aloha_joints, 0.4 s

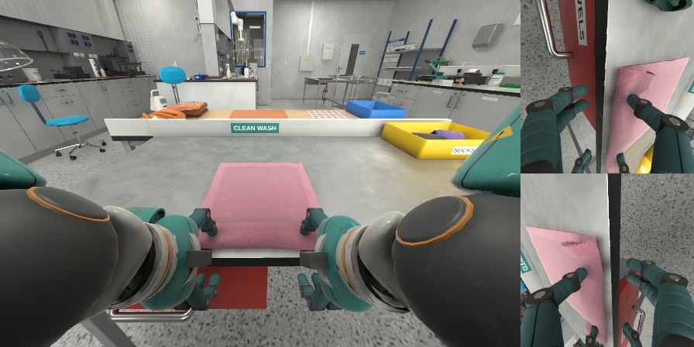R joints 90 37 -117 127 19 -75 -47, 388 -78 803, 62 10 -78, -79 -1 -62, 56, tips 0 -38 146, 12 35 147, -12 36 146. L joints 78 43 -104 128 18 -78 -61, 388 84 802, 60 -11 -79, 80 0 61, 55, tips 0 37 145, 12 -36 146, -12 -35 147. Torso joints 484. Base. Head 0 30. Camera 199 0 1064, 87 0 -50, 0 -100 0
[1.354, 0.754, -1.824, 2.229, 0.308, -1.356, -1.056, 0.44, 0.000, 0.037, 0.145, 0.012, -0.036, 0.146, -0.012, -0.035, 0.147, 1.567, 0.648, -2.041, 2.219, 0.339, -1.314, -0.825, 0.44, 0.000, -0.038, 0.146, 0.012, 0.035, 0.147, -0.012, 0.036, 0.146, 0.484, 0.000, 0.000, 0.000, 0.000, 0.525]

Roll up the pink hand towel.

[1.308, 0.716, -1.860, 2.274, 0.172, -1.488, -1.003, 0.33, 0.000, 0.030, 0.146, 0.012, -0.028, 0.147, -0.012, -0.028, 0.147, 1.518, 0.600, -2.070, 2.261, 0.226, -1.475, -0.766, 0.33, 0.000, -0.030, 0.146, 0.012, 0.028, 0.147, -0.012, 0.028, 0.146, 0.484, 0.000, 0.000, 0.000, 0.000, 0.525]
